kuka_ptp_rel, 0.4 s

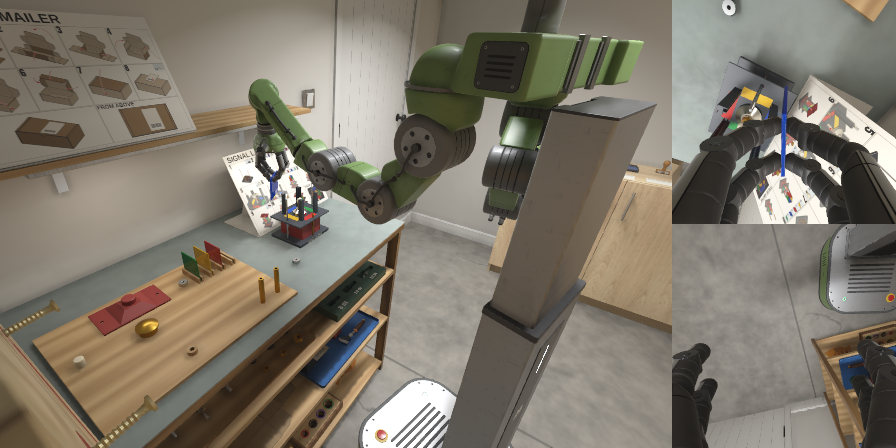R joints 73 -55 88 80 119 149 -43, 164 -463 90, 0 0 -100, 0 100 0, 126, tips 18 -74 147, 18 74 147, -18 74 147, -18 -74 147. L joints 5 33 51 39 121 158 -29, 649 207 239, 12 -14 -98, 77 64 0, 0, tips 19 7 146, 18 -7 147, -18 -7 146, -18 7 146. Torso joints 747. Base. Camera -272 745 635, 66 -58 -48, -65 -76 3

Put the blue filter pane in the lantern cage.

R: PTP_REL {A1 0.11, A2 -0.17, A3 0.05, A4 0.15, A5 0.03, A6 0.00, A7 -0.10}
L: PTP_REL {A1 -6.38, A2 11.08, A3 -7.68, A4 -8.09, A5 4.14, A6 -4.98, A7 -10.23}
